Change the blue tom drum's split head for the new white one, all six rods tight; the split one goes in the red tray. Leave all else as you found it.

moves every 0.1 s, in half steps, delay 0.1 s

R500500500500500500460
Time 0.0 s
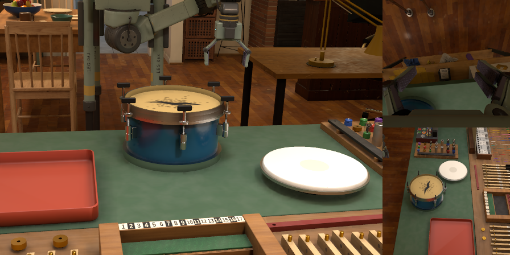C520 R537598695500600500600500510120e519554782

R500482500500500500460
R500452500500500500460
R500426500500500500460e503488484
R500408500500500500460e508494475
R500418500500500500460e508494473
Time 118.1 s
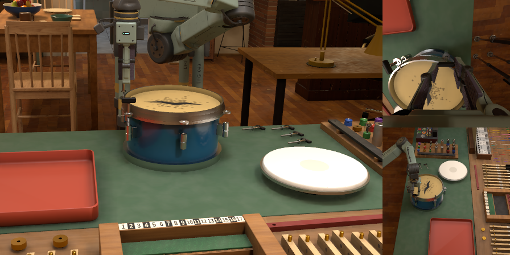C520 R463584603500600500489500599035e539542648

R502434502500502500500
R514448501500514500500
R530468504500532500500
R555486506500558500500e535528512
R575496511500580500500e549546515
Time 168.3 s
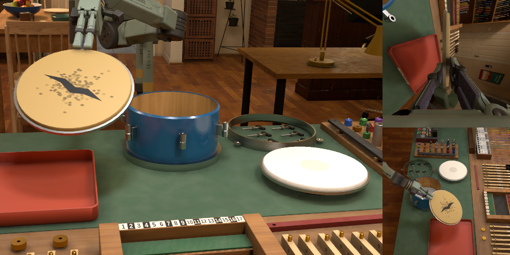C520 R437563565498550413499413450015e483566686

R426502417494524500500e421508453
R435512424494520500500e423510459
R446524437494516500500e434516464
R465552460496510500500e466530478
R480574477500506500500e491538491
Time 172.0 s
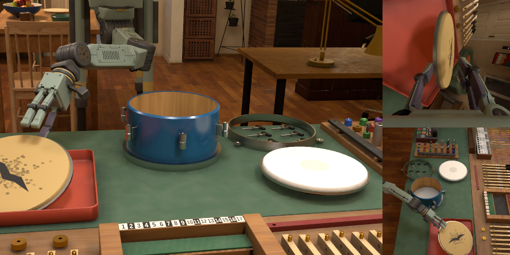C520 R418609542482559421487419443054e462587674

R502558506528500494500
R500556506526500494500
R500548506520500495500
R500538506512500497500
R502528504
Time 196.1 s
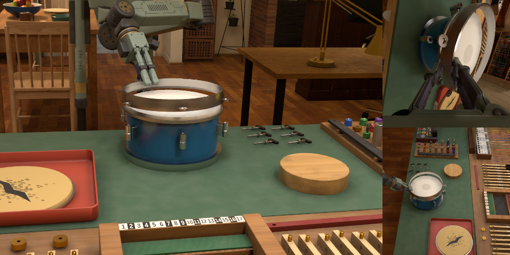C520 R476596621540570440538428442025e513559724

R500496502
hold
hold
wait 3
R500504500496498498500
R498512500
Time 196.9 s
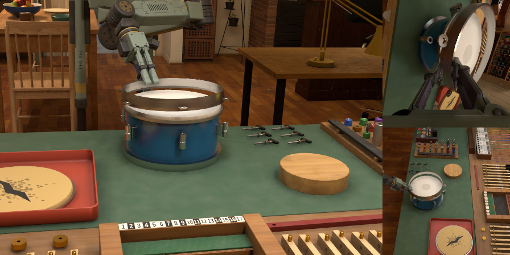C520 R476596621540570440538428442025e513559724

R498516502e498500498
R498514502498500498500
R500506502
R500500500
R504496496
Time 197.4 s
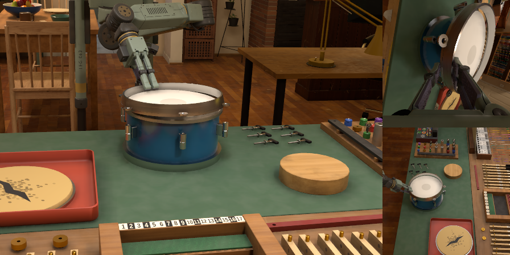C520 R476600621540570441539428442025e513560724

R505496492
R504498494498500498500
R502498500500500500500
R500498502502500500500
R500498500500500500500
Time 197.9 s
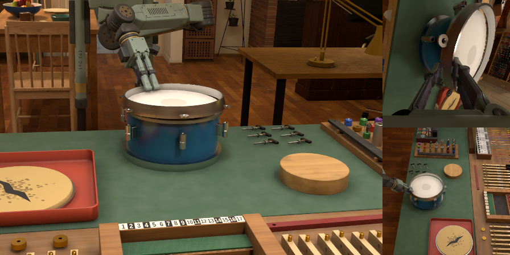C520 R477600620539571442540430441025e513560723

R500498500500500500500
R500498500500500500500
R500498500
R498500500
hold
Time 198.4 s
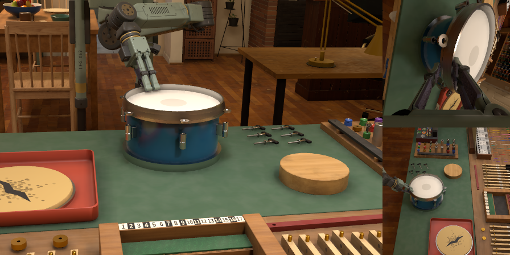C520 R477600620538573444541432439025e513560723

hold
hold
R500498500500500502517
hold
hold
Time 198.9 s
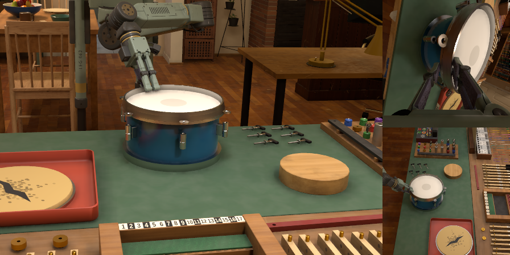C520 R477600620537574444542433439034e513561723

hold
R500500500500500498500
R500500500
R495490508
R485472523
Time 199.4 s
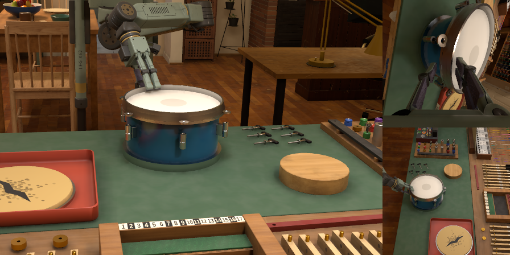C520 R476600620538574444541432439042e513560723

R480460531
R480462529e497474512
R487474519
hold
hold
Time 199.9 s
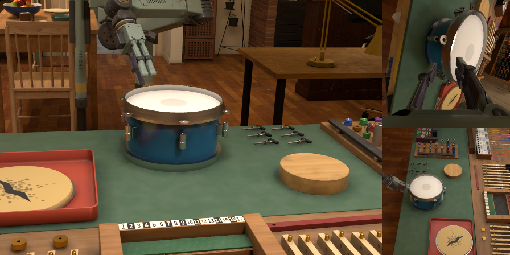C520 R472592626538574444541432439042e512555725

hold
hold
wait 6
R505492520502500502503
R517486539506500504500
R538498554513500509500
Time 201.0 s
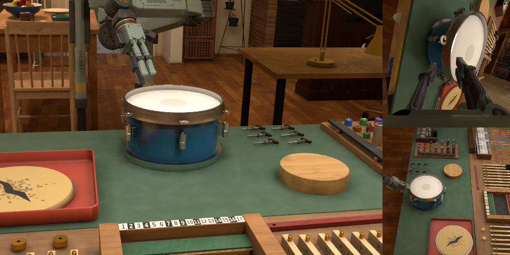C520 R473591629537575445542433438046e513555729

R554522559521500515500
R570540565529500520500e531532568
R577544567532500522500e526534566
R581546571532500522500e522536563
R583548573534500522500e518536557
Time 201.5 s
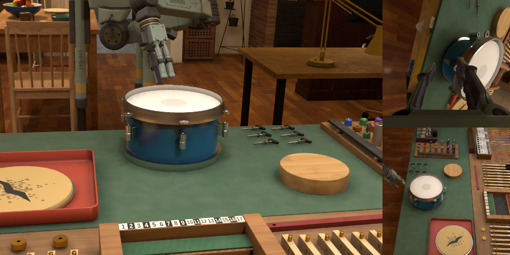C520 R490598645524590463550455426045e521564745

R581548571534500522500e513534547
R577546569533500520500e508526538
R575544567531500520500
R568538560527498518500
R551530545523498513500e501498518
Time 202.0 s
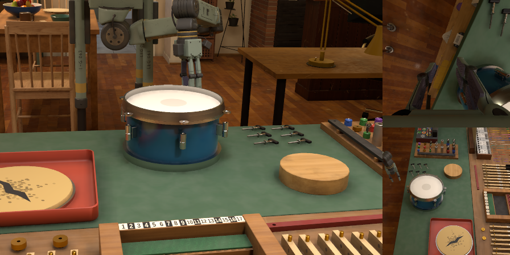C520 R510610664505599490555489417045e524572756

R534520530517500509500e495470514
R517508517
R506502506
hold
hold
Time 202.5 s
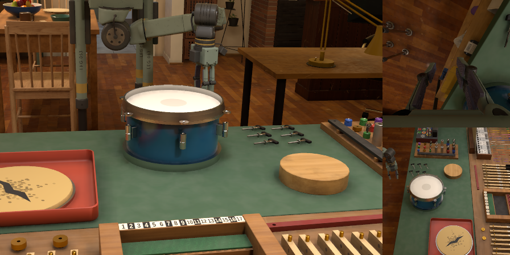C520 R517614669500600500556500417045e523569758

R500500500 B501501500
B506504500
B514509500
B524515500
B534522500
B543528501
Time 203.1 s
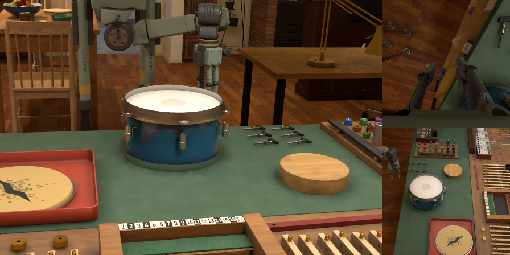C520 R522614663500600500556500417045e530569751

B550532501
B554535501
B556536500
B557537500
B555535501
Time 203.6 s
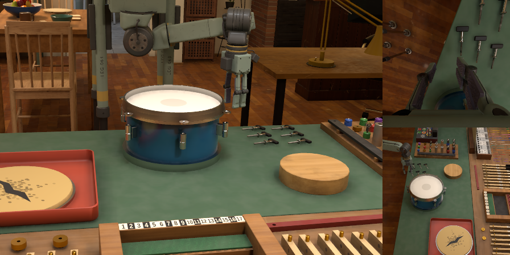C520 R546614641500600500556500417045e554568727

B551533501
B545529500
B538525500
B529519500
B520513501
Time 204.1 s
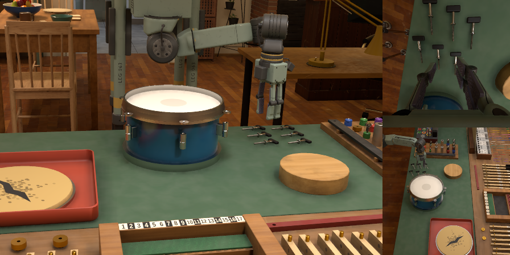C520 R567614620500600500556500417045e573569708

B510507500
hold
hold
hold
hold
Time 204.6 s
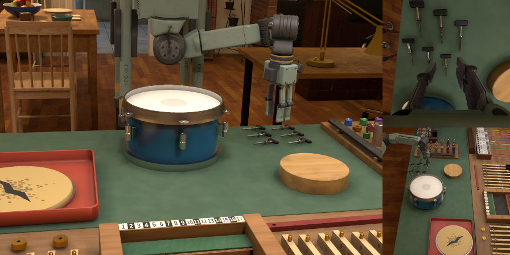C520 R570614617500600500556500417045e575569706

hold
hold
R496528498
R494554496500498500500
R492560497
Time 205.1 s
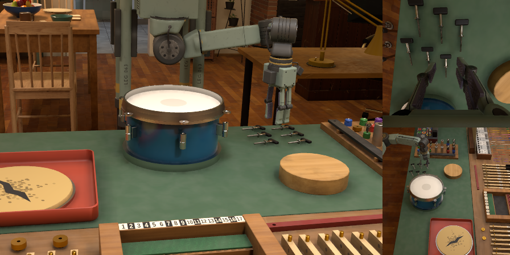C520 R569619617500600500557500418045e576572706

R494546498e502518502
R496524500
hold
hold
hold
hold
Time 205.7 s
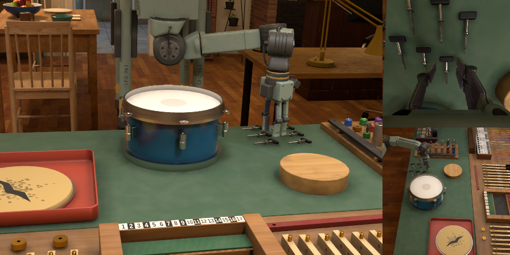C520 R568625617500600500557500418045e576574706

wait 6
R498518500500498500500
R498532500
R500536500500498502500
R500528502500498500487
R500518500
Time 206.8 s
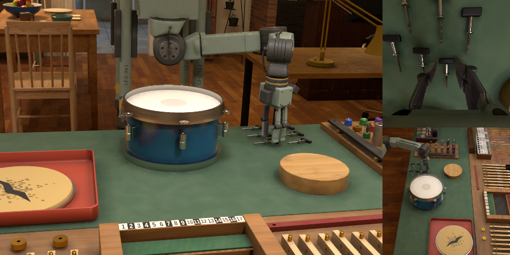C520 R568631617499600500558500419045e577578707

R500506500500500500500
hold
R500496500
R498476498
R496454496500504500497e498474494
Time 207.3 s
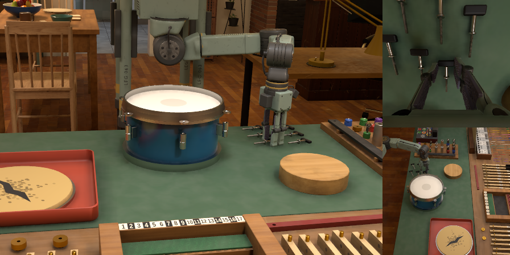C520 R568632617500600500558500419035e577578706

R485438485500512500500e495462482
R470432474500522500500
R455432461500534500500
R449434455500540500500
R447440455500538500500e488470443
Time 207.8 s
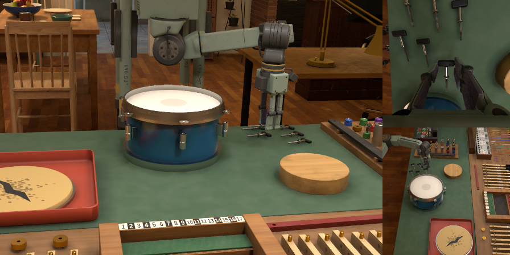C520 R561616610500600500542500409035e575569697

R451450461500532500500e487470451
R452464471500522500500
R455480479500512500500
R461490487500506500500
R467492492
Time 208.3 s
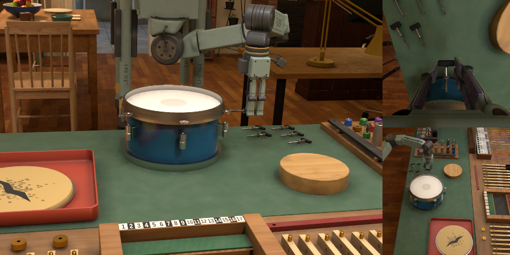C520 R548606602500600500521500402035e572564687

R482482497
R494468498e494480496
R496458498e492474499
R492454499
R486456497
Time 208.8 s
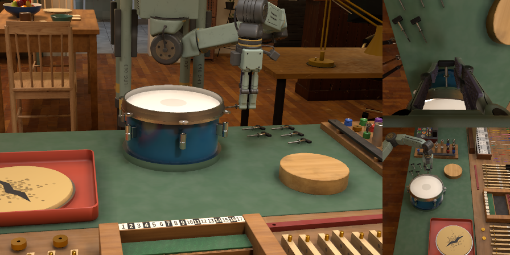C520 R544598602500600500521500402036e570560685

R482458495
R474460494
R468464494
R466470494e487476485
R463478492e487478485
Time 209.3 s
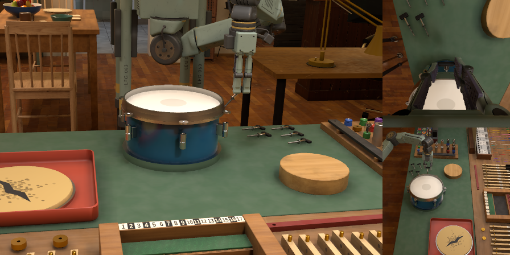C520 R538588600500600500521500402036e567554681

R465484492
R467490492
R474494494
R482498495
hold
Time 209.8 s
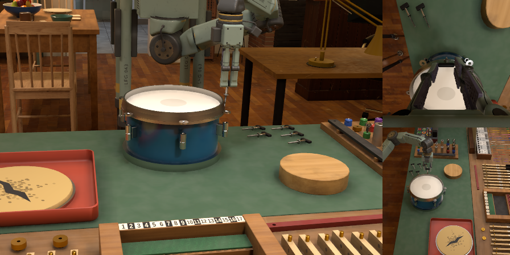C520 R530585599500600500521500402035e565552677

R496500500
hold
R500500500
R502496500
R506474502
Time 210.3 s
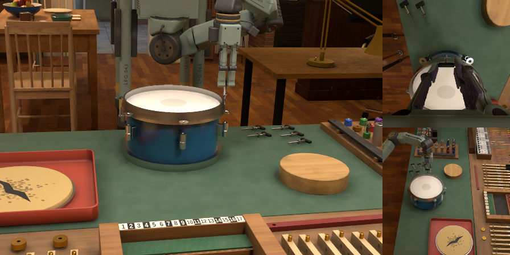C520 R529585598500600500521500402035e565552677

R510452501e490476503
R504442502500502500500e484468499
R490448501500508500500
R464464500500524500500
R438486502500542500500
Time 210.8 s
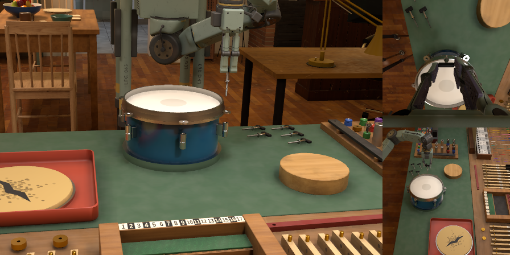C520 R529573599500600500517500401035e561546675

R410498502500560500500e484502463
R394500503500570500500e477502453
R386500504500574500500e472506444
R384500504500576500500e466508436
R384502504500578500500e459508433
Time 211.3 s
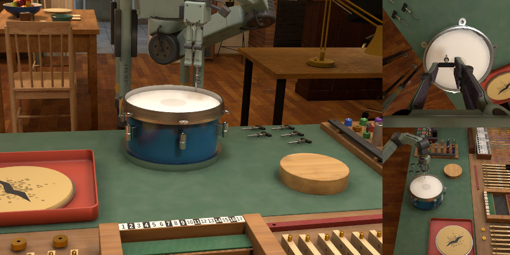C520 R503572600500600500459500409035e555548662

R386500504500576502500e453508433
R390500503500572502500e450508435
R402500502500564502500e448506441
R424502501500550500500e457506455
R448502501500534500500e470504470
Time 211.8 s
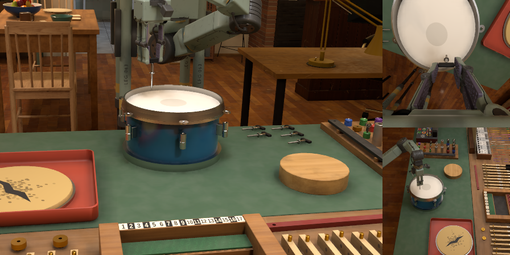C520 R475572601500600500413500452035e542549646

R474500500500518502500
hold
hold
hold
hold
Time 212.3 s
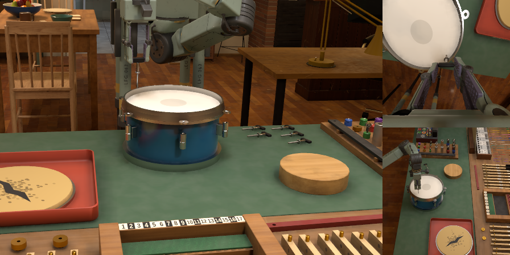C520 R471572601499600500408499462035e540550644

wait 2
R478502507
R455504515
R449508517
R461514515
R478528507e496502496
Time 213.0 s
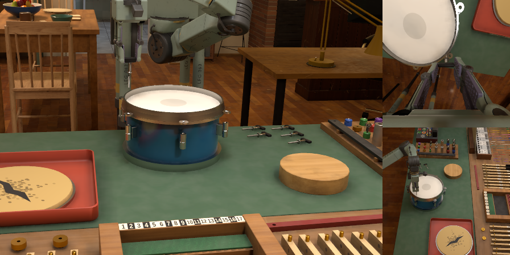C520 R462574603499600500408500462035e536549641

R494538502
R500534500
R500524500
R500512500498500500500
R500504500
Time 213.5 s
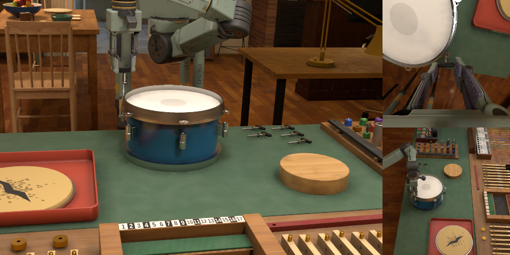C520 R461581604499600500408499462035e537552641

hold
hold
R500516500
R500534500
R500536500
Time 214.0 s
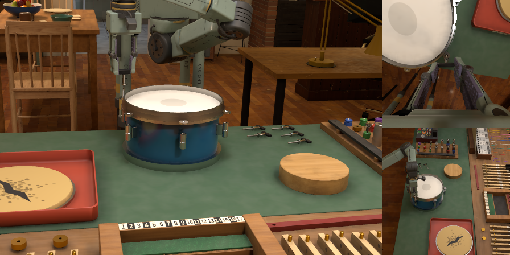C520 R461584604499600499408499462035e538554641

R500528500
R500520500
R502518502500508500500e504506500
R502512502500544500500e502496504
R504504502500582498500e502496504
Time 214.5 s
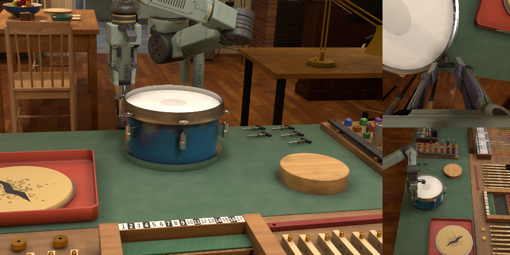C520 R461590604499600500406499467035e540556640

R506502500500602498500e502498504
R506502500500602498500e502500502
R504502500500568498500
hold
R502502500
